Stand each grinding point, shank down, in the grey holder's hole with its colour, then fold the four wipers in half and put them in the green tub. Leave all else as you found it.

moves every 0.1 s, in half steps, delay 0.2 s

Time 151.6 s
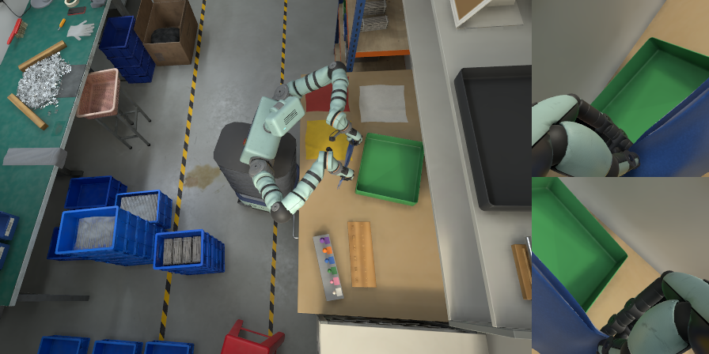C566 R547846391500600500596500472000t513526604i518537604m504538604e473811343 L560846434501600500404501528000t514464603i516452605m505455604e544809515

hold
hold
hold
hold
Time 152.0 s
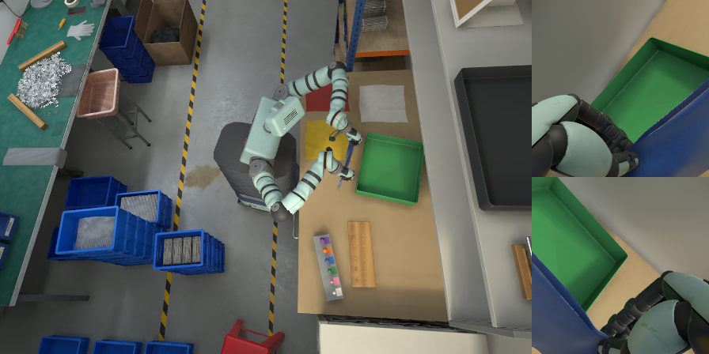C566 R547846391500600500596500472000t513526604i518537604m504538604e473811343 L560846434501600500404501528000t514464603i516452605m505455604e544809515

hold
hold
hold
hold
hold
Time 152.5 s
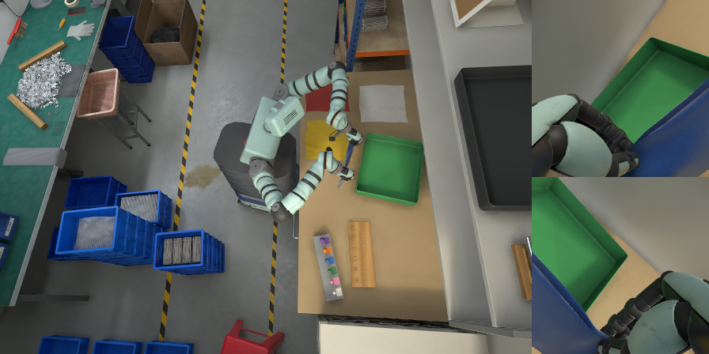C566 R547846391500600500596500472000t513526604i518537604m504538604e473811343 L560846434501600500404501528000t514464603i516452605m505455604e544809515

hold
R504496504 L504498504
R512496505500500498500 L512498507500500498500
R524498508498500496500 L523496510498500498500
R533496512498500496500 L531496512498500496500
R543496515498500496500 L541498517498500494500
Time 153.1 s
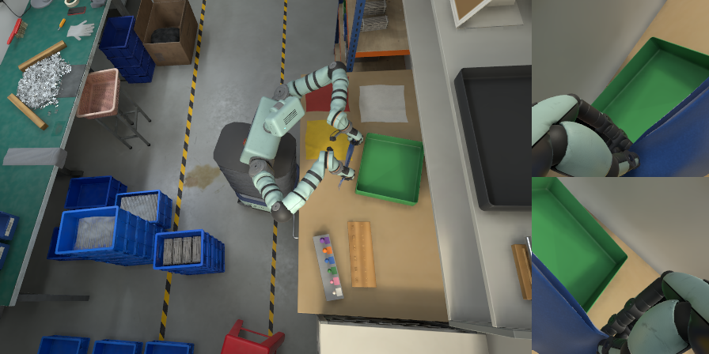C566 R549846391501600500596499472000t513526604i518537604m504538604e475811344 L562846435502600500404501528000t514464603i516452605m505455604e545811516

R549496515498500494500 L547498519498500494500
R549496515498500494500 L549496519498500494500
R549496515498500494500 L549496517498500494500
R549498515499500492500 L547496517498500494500
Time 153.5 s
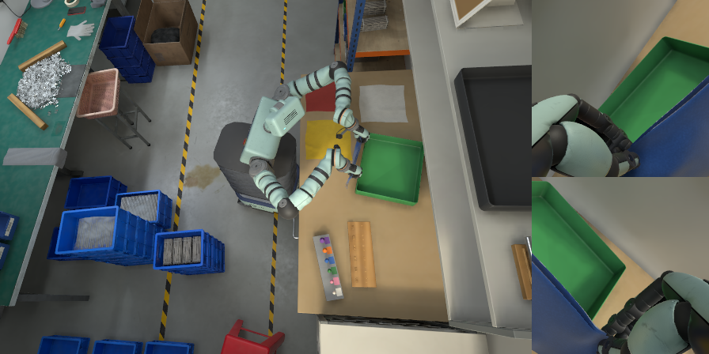C566 R560846394504600499596496472000t513526604i518537604m504538604e483811349 L572846438505600499404505528000t514464603i516452605m505455604e546815520

R549496513497500492500 L547498517498500494500
R549496513497500492500 L549498517496500494500
R549496513498500494500 L549496517497500492500
R549498510499500492500 L547498513499500492500
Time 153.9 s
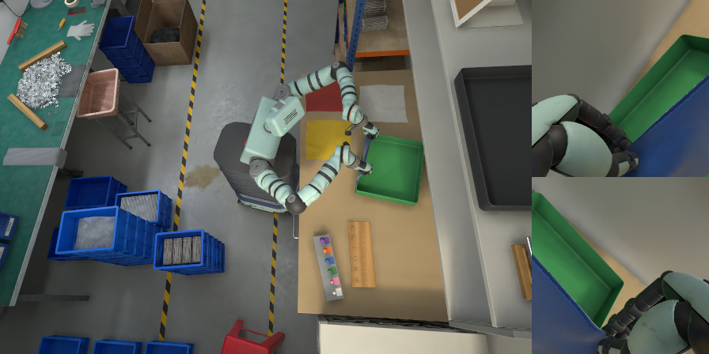C566 R571846397509600497596491472000t513526604i518537604m504538604e491813354 L584846441509600498405509528000t514464603i516452605m505455604e548819523

R550498506499500492500 L548500507499500492500
R548500499497500492500 L546502501497500492500
R548502495497500490500 L546504495497500490500
R549504493497500488500 L547506491497500490500
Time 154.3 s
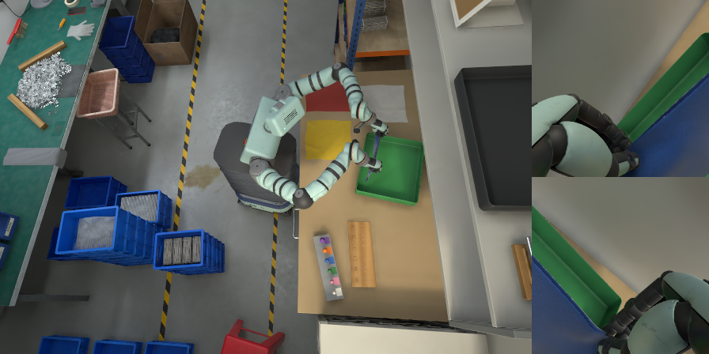C566 R583846399513599496595486472000t513526604i518537604m504538604e498815359 L595846443514599496405515528000t514464603i516452605m505455604e550823523

R549504489497500488500 L547506489497500490500
R547504485497500488500 L545506487497500488500
R547506485497500488500 L545506485497500488500
R547506485497500488500 L545506485497500488500
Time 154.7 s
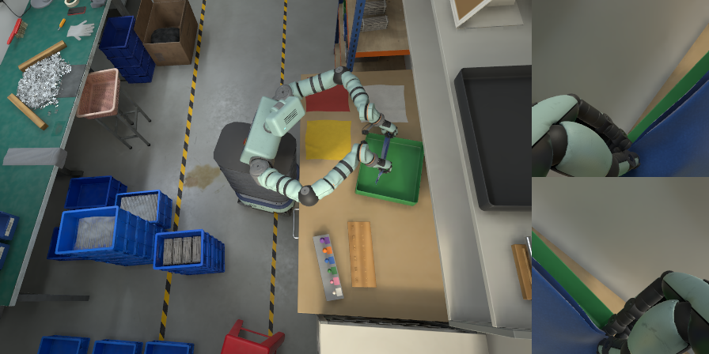C566 R595848397520598494594479472000t513526604i518537604m504538604e503819363 L607848441521598494407522528000t514464603i516452605m505455604e552827520

R547506485497500488500 L545508485497500488500
R547506485495500488500m501490494e522518524 L545508487497500490500
R547508485495500488500 L545508487495500490500
R545506485497500488500 L545510487495500488500
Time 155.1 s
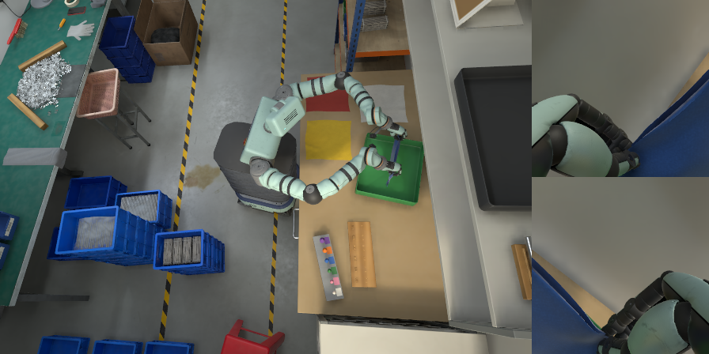C566 R606850394528596492592471473000t512526604i518537604m504538604e508823367 L618851438529595492409530527000t514464603i516452605m505455604e553831514

R545512485497500488500 L543514487497500488500
R545516485497500486500 L541516487497500488500
R543518487497500486500 L541520487497500488500
R541522487495500488500 L539524489497500488500
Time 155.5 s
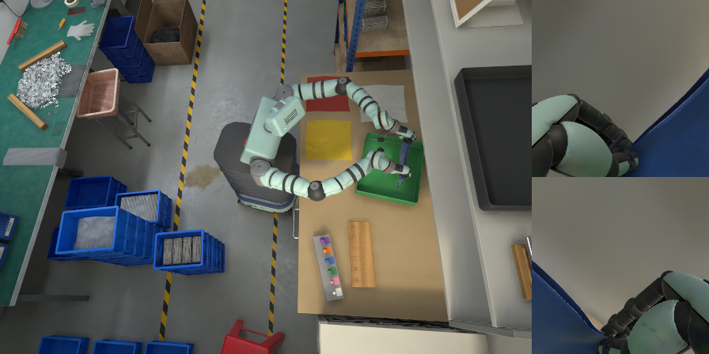C566 R617853390536593489589462474000t512526604i518537604m504537604e512829371 L629854435536593489411538526000t514464603i516452605m505455604e554836508

R539524487495500488500 L537524489497500488500
R535522488497500488500 L533522490497500488500
R529518492499500490500 L529518492497500490500
R516512495498500494500 L518510495496500494500
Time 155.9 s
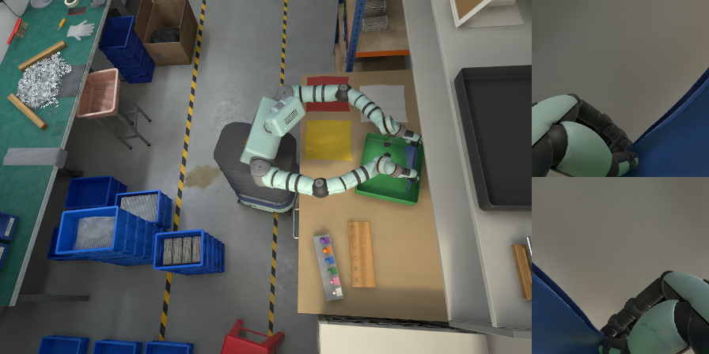C566 R628858387544589487585454475000t512526604i518537604m504537604e517835377 L639860432544589488415546525000t514464603i516452605m505455604e554841502

R508506497498500496500 L508504497498500496500
R500500498498500496500 L500500500
L496498502
hold
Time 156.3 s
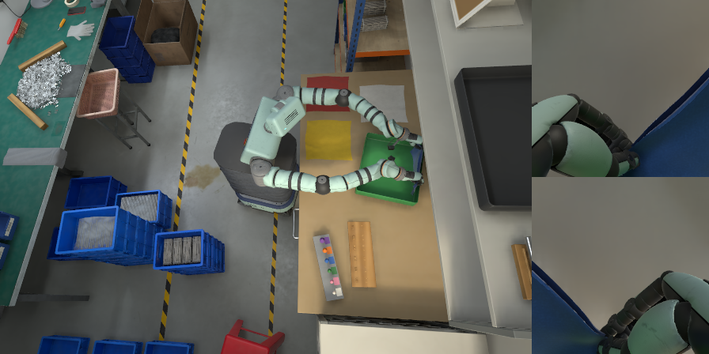C566 R633861386548587486583450475000t512526604i518537604m504537604e519838381 L643862430548587486417550525000t514464603i516452605m505455604e553843499

hold
hold
hold
R490498499 L494496500
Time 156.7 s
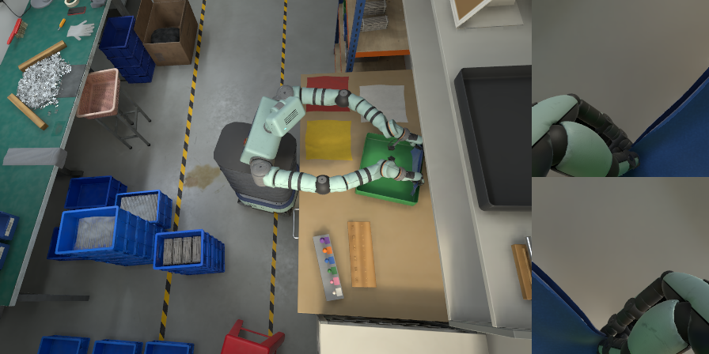C566 R632861386548586486583450476000t512526604i518537604m504537604e518838381 L643862430548587486417550525000t514464603i516452605m505455604e553843499

hold
hold
hold
hold
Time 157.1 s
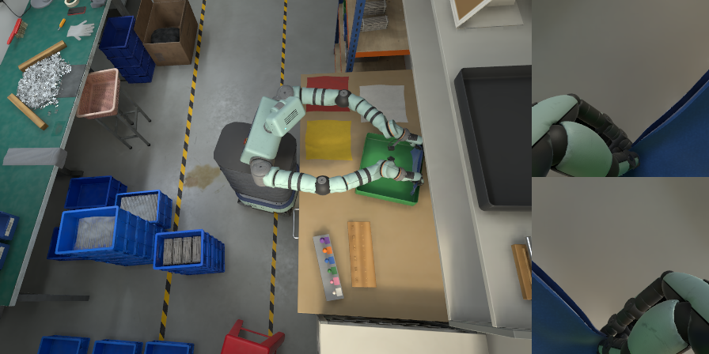C566 R632861385548586486583450476000t512526604i518537604m504537604e518838380 L643862430548587486417550525000t514464603i516452605m505455604e553843498

hold
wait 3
R492498501 L494500502
R492502501 L494504502
R492508501500500502500 L492508503
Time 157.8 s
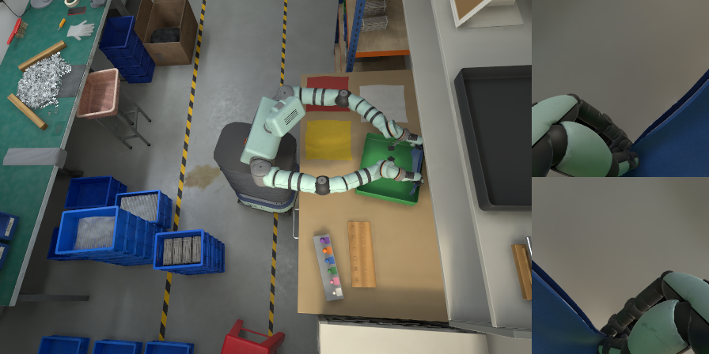C566 R632861386548586486583450476000t512526604i518537604m504537604e518838379 L643863430548587486417550525000t514464603i516452605m505455604e553843499

R492512501 L492510503500500502500
R488514503502500502500 L490514505
R484514503 L486514505500500502500
R482512505500500502500 L484510505502500502500e500502504
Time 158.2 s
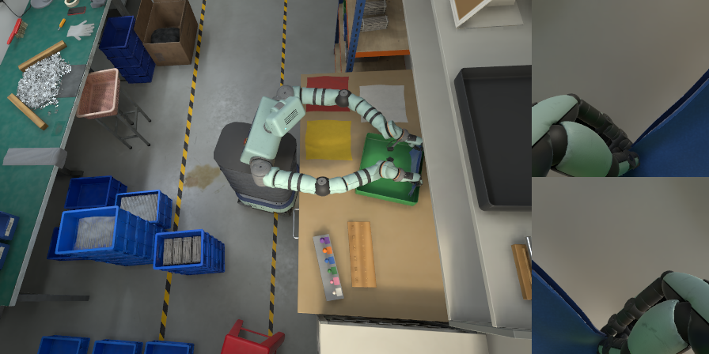C566 R631864386547587486584451475000t512526604i518537604m504537604e518839378 L642866430547587486416549525000t514464603i516452605m505455604e554844500

R480508505500500502500 L479508507502500502500
R477506506502500502500 L477506506500500502500
R475508506e495498488 L477508508500500502500
R477508506500500504500 L477508508502500504500
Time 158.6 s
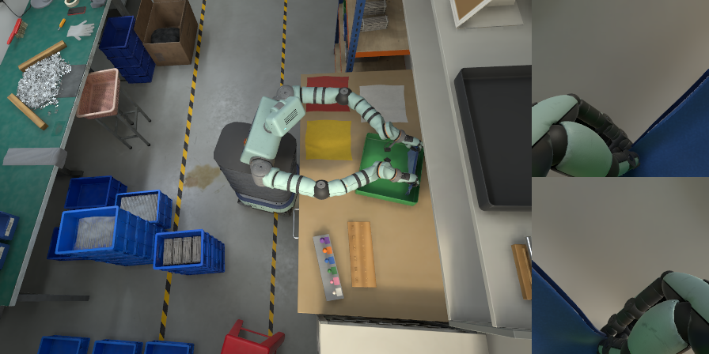C566 R627867387546588487584452475000t512526604i518537604m504537604e516839374 L638868431546588487416548525000t514464603i516452605m505455604e555844504

R477508506 L477508506
R477508506502500504500 L479508507500500502500
R477510506 L480508505500500502500
R480510505 L479510507502500504500
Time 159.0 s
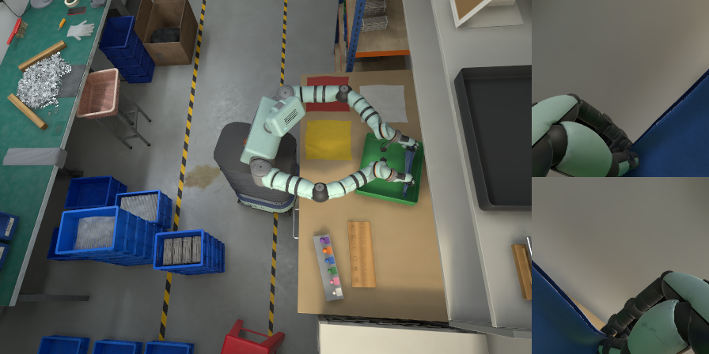C566 R623870388544589487585454475000t512526604i518537604m504537604e514838370 L634871432544589487415546525000t514464603i516452605m505455604e555845508

R480510505500500502500 L479510507
R480512505500500504500 L481510507502500502500
R482512505502500504500 L481510507500500504500
R482512505502500504500 L481512507500500504500
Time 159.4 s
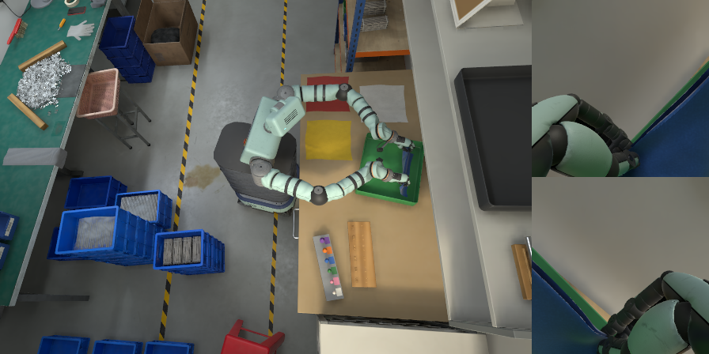C566 R619873389542590487586456474000t512526604i518537604m504538604e513838367 L630874434542590488414544526000t514464603i516452605m505455604e555846511

R480510505 L482512505
R479510507500500502500 L482512505502500502500
R482512505502500504500 L481510507502500504500
R484512505 L481510507
